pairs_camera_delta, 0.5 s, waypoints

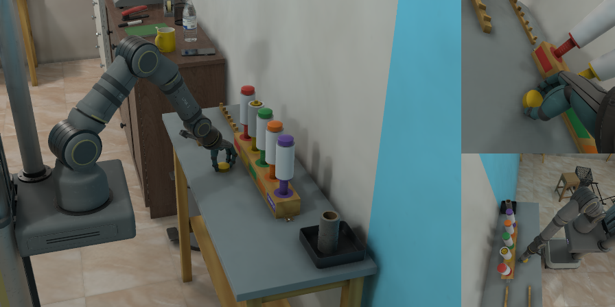R -25 37 1882, 1 87 50, 72 -35 60, 34, tips 13 17 105, 17 63 105, 3 63 105. Base. Camera 979, -1 -87 -50

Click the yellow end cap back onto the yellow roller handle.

position x=+18 y=-172 z=-88 rotation rx=+0.0 ry=+0.5 rz=+0.2 grip=-15 thumb thumb_x=+2 thumb_y=+25 thumb_z=-8 index index_x=-1 index_y=-16 index_z=-4 middle middle_x=+1 middle_y=-11 middle_z=-3 | base forward=+0 left=+0 turn_left=+0.0
